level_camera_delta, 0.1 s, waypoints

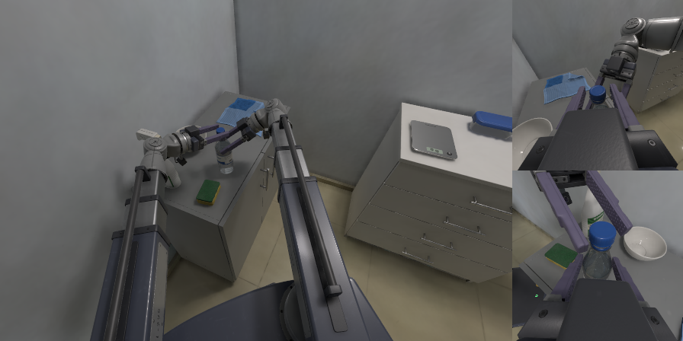R -127 591 622, -81 56 -15, -18 0 98, 56. L -128 518 621, 69 25 68, 70 0 -71, 46. Camera 733, 0 77 64, 100 0 0

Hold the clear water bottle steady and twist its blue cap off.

R499501501500500498496 L500500500500498500454
